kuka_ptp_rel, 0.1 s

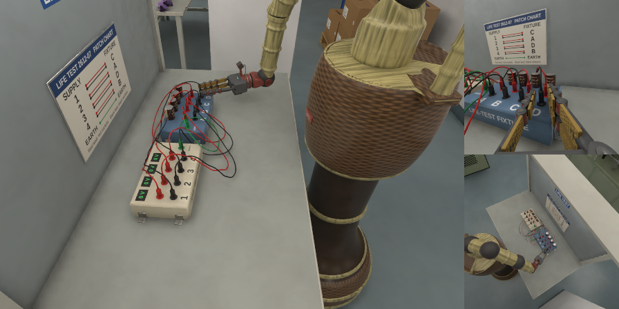R joints 60 61 62 49 109 83 8, 538 -352 88, 98 19 -8, 19 -98 0, 26. Torso joints 408. Base. Camera 522 748 730, -7 -73 -68, -100 9 0

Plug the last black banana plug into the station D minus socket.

PTP_REL {A1 0.49, A2 -0.19, A3 0.09, A4 0.19, A5 -0.48, A6 0.10, A7 -0.06}
